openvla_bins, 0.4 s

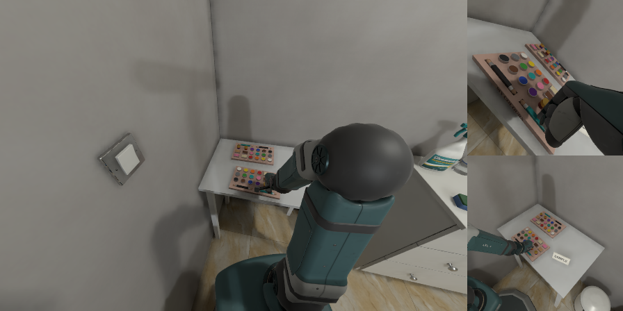R 167 170 772, 0 73 68, 8 -68 73, 0, tips 21 44 80, 17 49 125, 7 44 74. Base. Camera 686, 0 -73 -68

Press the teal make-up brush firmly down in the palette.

140 90 98 128 133 133 0 128 128 128 128 125 127 128 128 128 128 128 128
